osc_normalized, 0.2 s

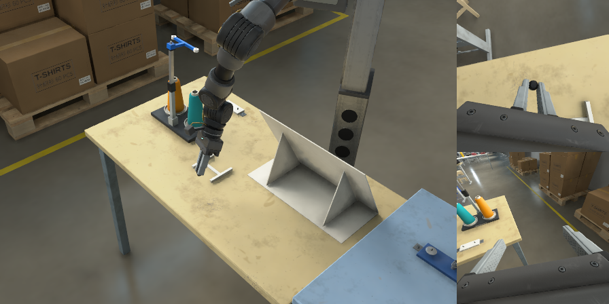R 461 -277 251, 69 58 -42, 67 -73 10, 110. L 302 644 114, 16 43 -89, 61 -75 -26, 17. Camera -158 1782 1211, 23 -73 -64, -95 -31 1

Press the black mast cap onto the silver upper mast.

[0.000, 0.000, 0.000, 0.000, 0.000, 0.000, -1.00, 0.156, -0.195, 0.162, -0.001, 0.013, -0.204, 1.00]
